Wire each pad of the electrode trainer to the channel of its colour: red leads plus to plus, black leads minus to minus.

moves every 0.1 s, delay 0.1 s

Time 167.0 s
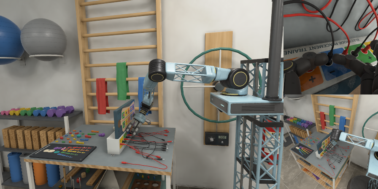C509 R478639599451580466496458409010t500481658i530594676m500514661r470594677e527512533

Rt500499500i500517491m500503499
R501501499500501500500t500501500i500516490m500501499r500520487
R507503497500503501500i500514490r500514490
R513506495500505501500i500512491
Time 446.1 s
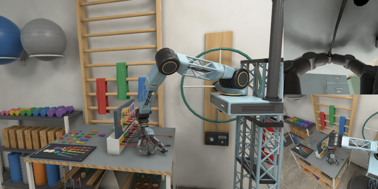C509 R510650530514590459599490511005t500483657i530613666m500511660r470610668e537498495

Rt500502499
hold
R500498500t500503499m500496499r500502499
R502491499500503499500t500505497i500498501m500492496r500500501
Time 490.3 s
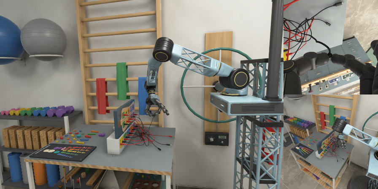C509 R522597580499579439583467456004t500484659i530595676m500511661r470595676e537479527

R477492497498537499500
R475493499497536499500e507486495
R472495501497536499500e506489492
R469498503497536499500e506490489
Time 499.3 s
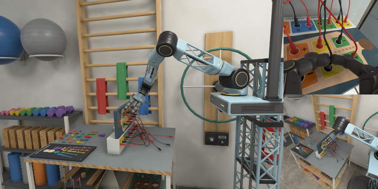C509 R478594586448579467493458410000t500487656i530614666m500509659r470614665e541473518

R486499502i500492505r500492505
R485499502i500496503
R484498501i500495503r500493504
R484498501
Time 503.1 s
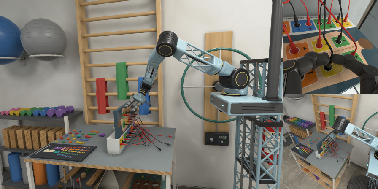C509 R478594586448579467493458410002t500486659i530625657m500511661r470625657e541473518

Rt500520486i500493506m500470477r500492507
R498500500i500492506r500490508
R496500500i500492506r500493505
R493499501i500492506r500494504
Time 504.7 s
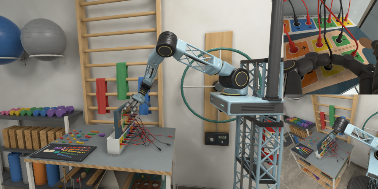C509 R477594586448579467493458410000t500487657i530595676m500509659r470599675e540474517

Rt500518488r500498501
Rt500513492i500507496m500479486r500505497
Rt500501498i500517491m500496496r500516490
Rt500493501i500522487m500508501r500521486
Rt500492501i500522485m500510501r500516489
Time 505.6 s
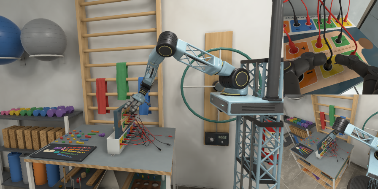C509 R477594586448579467493458410017t500479658i530623658m500519660r470621660e540473517

R507494499i500501499
R515489497500498499500m500499500
R528482492499492497500
R539480487497484494500
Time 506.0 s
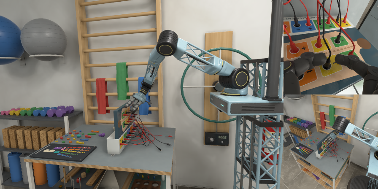C509 R481591585449579466494458409016t500480658i530625657m500518660r470625657e543469517

R545485484496475490500e504491508
R546492482495468487500e497503509
R544498480496463486500e493511505
R543500480497461486500
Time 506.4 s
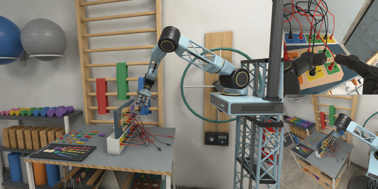C509 R497586578470582451516454413015t500480658i530625657m500518660r470624657e544467519

R540503480500460487500
R535508481502460489500
R531519481504461492500
R529530482504462495500e497522467
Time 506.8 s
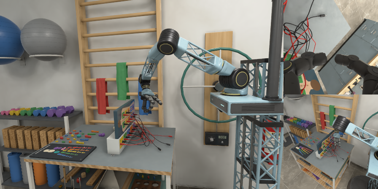C509 R516588569516583447555448434015t500480658i530625657m500518660r470624657e542472512

R525540483505464500500e499523464
R521545484504466503500e501521465
R515547485503468507500e502517470
R510548486500469510500e502513477
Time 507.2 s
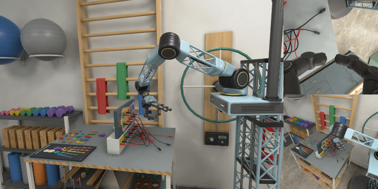C509 R526604563537586465580452465015t500480658i530625657m500518660r470624657e542480500

R506547488497470513500e501509486
R504545489495472514500
R503543489492473515500
R503543489489474514500
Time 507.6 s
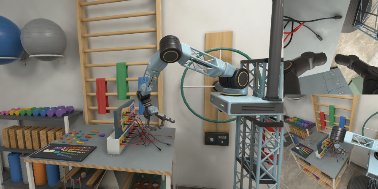C509 R528623558533591475594467504015t500480658i530625657m500518660r470624657e541483498

R503539491488476513500
R502533492488479510500
R502523494491485507500
R501514497494491504500
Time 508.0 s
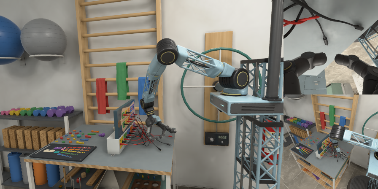C509 R529637555527591470592484535015t500480658i530625657m500518660r470624657e538486505

R500506499497496502500
hold
R500500499500500501500
hold
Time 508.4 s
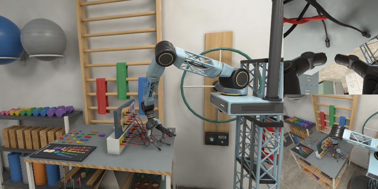C509 R529641554527591467589489544015t500480658i530625657m500518660r470624657e536487509

hold
hold
R499504500500498499500
R499509499499495499500e497511496
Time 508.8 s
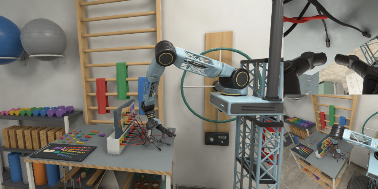C509 R529640554526591468589490544015t500480658i530625657m500518660r470624657e536487509

R499516499499494499500
R499521499499495499500
R499523499499497499500
R500522500
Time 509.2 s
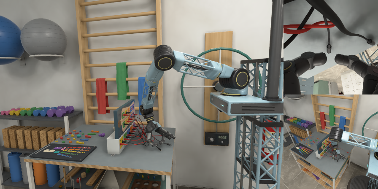C509 R529648553530590468585489551015t500480658i530625657m500518660r470624657e534495509

R501517499
R501512499
R500506499
R500503500
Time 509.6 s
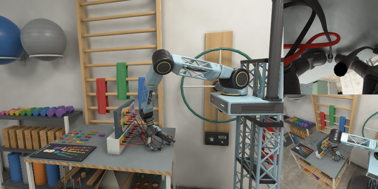C509 R529654553530590468585489551014t500480657i530625657m500518660r470624657e532499510

R501502501
hold
Rt500498501
R501501501t500498502
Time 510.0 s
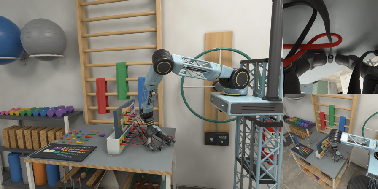C509 R529654553530590468585490551014t500481657i530625657m500518660r470624657e532499510

R501500501
R500499501t500502501m500497500
Rt500504501m500495500
Rt500505500
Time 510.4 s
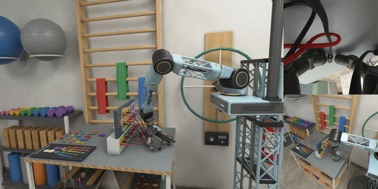C509 R529653553530590468585489551012t500481658i530625657m500516660r470624657e532499510

R501500500t500504500m500495500
Rt500499500m500499500
Rt500500499i500497503m500496498r500497502
Rt500501499i500494505m500495497r500493506
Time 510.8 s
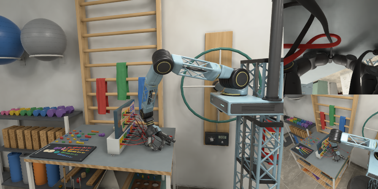C509 R529653553530590468585489551008t500483658i530624657m500514661r470624658e533499510

Rt500503498i500493506m500495497r500493506
R500498500i500492506r500492506
R500494500i500492506r500492506
R500490500t500503499i500492506r500492506
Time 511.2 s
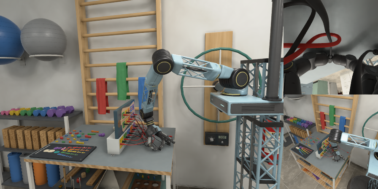C509 R529653553530590468585489551007t500483657i530616664m500513660r470614665e533498510

R500488500i500492505r500492505
R500490500i500492505r500492505
Ri500492505r500495503
Ri500493504r500494503
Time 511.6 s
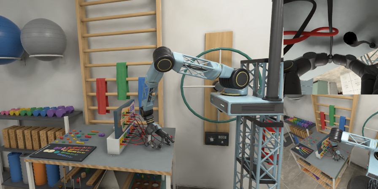C509 R529649553530590468585489551006t500484657i530606670m500513660r470606671e534495509

Ri500494504
hold
Rr500497501
hold
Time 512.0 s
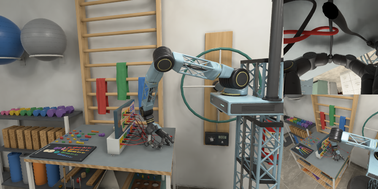C509 R529649553530590468585489551006t500484657i530601673m500513660r470601673e534495509

hold
hold
hold
hold
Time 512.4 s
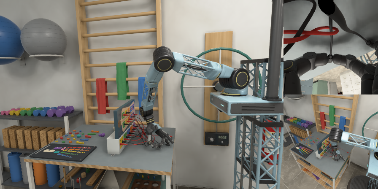C509 R529649553530590468585489551006t500484657i530601674m500513660r470599674e534495509

R502491500500502500500t500504498i500501499m500493497r500503499
R504480499500505499500t500509495i500503498m500485492r500505498
R507462498500510499500t500515491i500502499m500477485r500503499e511470496
R510450498500515498500t500516490i500498501m500475483r500497501e515461496
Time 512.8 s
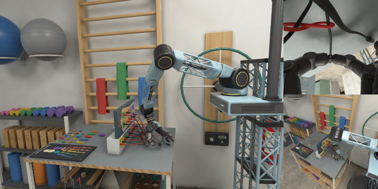C509 R530641552529590466589488545005t500484657i530603673m500512659r470604672e536489508

R509446504499521496500t500517490i500495502r500494503e515459504
R506451511498527495500m500474483r500494503e511466515
R502459520497532494500i500495502m500474482r500495502
R500463524497535494500
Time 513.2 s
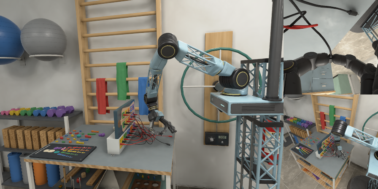C509 R533623555521588458597485517004t500485658i530598675m500513660r470598675e540477510

R499465527496536494500
R499466527495537495500
R496468528495537496500e507481530
R493470528495537497500e507483527
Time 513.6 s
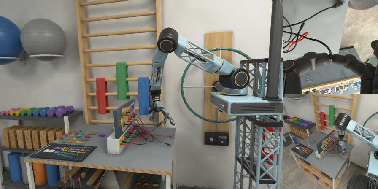C509 R532609565503585447592477469004t500485658i530596675m500512660r470595676e543467522

R485474530494536497500e506487527
R477478532494536498500e505490527
R471482535494535499500e504493525
R469482534494535500500e504492521
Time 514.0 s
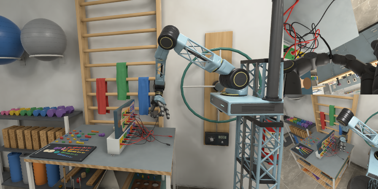C509 R524599577479581445564470430004t500485658i530596676m500512660r470595676e546462532

R467485534494535500500e504493517
R464488533494535501500e503495512
R458495530495535502500
R454500526496533503500
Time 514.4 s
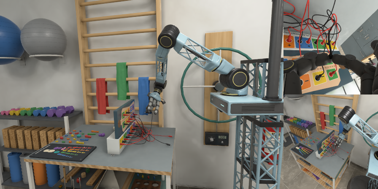C509 R508593593451576457519462410004t500485658i530596676m500512660r470595676e547459540

R454505522497527502500
R459507518498520502500
R468507512499512502500
R479505506500506501500e494509497
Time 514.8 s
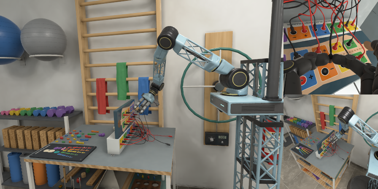C509 R491596601439574470493458410004t500485658i530596676m500512660r470595676e545462541

R489502502501502501500
Rt500515490i500498501m500475483r500499501
R500501500t500512493i500496502m500480488r500496502
Rt500508495i500494503m500485491r500494503
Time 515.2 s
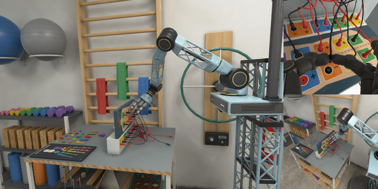C509 R488596601438573472491458410004t500485658i530595676m500512660r470595676e544463540

Rt500507496i500497501m500487493r500497501
R497496501500501499500i500499500r500501500
R493489504500503498500i500502499
R490487506500503497500
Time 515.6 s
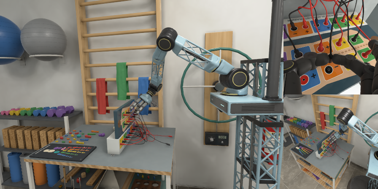C509 R487594602438574473489458410005t500485658i530591677m500512660r470593677e545462540

R489492505
R490498503
R493501501
R496500500i500502499r500501499
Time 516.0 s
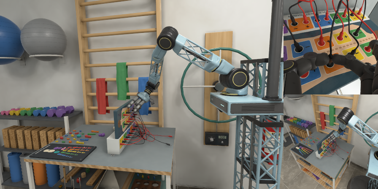C509 R483593604440575474487458410005t500485658i530593677m500512660r470593677e545462539

hold
R500500500
hold
hold
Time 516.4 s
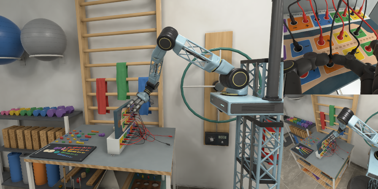C509 R483593603439575474487458410005t500485658i530594676m500512660r470594676e545462539

R498500500499500500500
R496501500
R495501500
R496500500
R497499500
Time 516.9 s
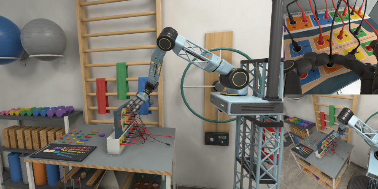C509 R481593603439575473487458410005t500485658i530594676m500512660r470594676e545463540

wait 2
Rt500508495m500486491
Rt500510494m500483490
R500500501t500512493m500481488
R499501501500499501500m500480488
hold
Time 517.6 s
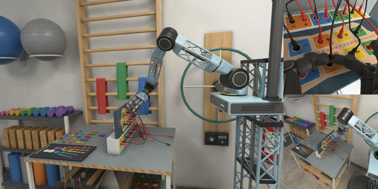C509 R481593604439575473487458410005t500485658i530594676m500512660r470594676e544463540

Rt500514492m500477486
Rt500512493m500480488
Rt500514492m500478486
Rt500511494i500499501m500482489r500499501
Rt500508496i500498501m500486492r500498501
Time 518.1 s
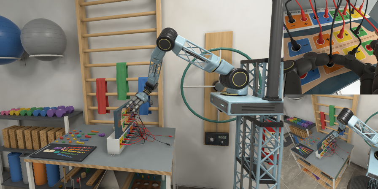C509 R481593604439574473488457410004t500485658i530594676m500512660r470595676e544463540

R499500501500499500500t500510494i500499501m500484490r500499501
R498501501500498501500t500512493m500481488
Ri500501500m500480487
Rt500514491m500478485
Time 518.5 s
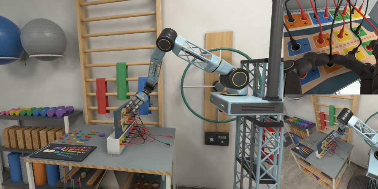C509 R480593604439574472491457410004t500485658i530594677m500512660r470594677e544464541

Rt500516490m500475483
Rt500517489m500473481
hold
R499500500
R499500500500499500500
hold
